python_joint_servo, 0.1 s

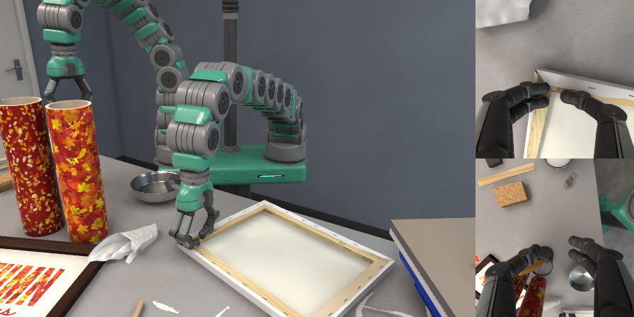R joints 12 0 15 20 -35 33 -147, 379 -473 227, -6 -7 -100, -65 76 -2, 43, tips 0 -30 146, 12 29 147, -12 29 147. L joints -19 23 -4 2 3 34 -14, 734 -117 15, 0 0 -100, -75 66 0, 14, tips 0 16 130, 12 -14 130, -12 -15 131. Camera 1424 -84 477, -93 7 -36, 8 100 1
right.servo_j([0.202, -0.003, 0.262, 0.356, -0.617, 0.580, -2.565])
right.gripper.move(0.043)
right.move_thumb(0.000, -0.030, 0.146)
right.move_index(0.012, 0.029, 0.147)
right.move_middle(-0.012, 0.029, 0.147)
left.servo_j([-0.338, 0.394, -0.072, 0.038, 0.056, 0.601, -0.241])
left.gripper.move(0.014)
left.move_thumb(0.000, 0.016, 0.130)
left.move_index(0.012, -0.014, 0.130)
left.move_middle(-0.012, -0.015, 0.131)

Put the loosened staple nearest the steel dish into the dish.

right.servo_j([0.244, -0.008, 0.298, 0.347, -0.620, 0.583, -2.540])
right.move_thumb(0.000, -0.031, 0.146)
left.servo_j([-0.338, 0.395, -0.072, 0.037, 0.055, 0.602, -0.241])
left.move_index(0.012, -0.015, 0.131)
left.move_middle(-0.012, -0.016, 0.131)
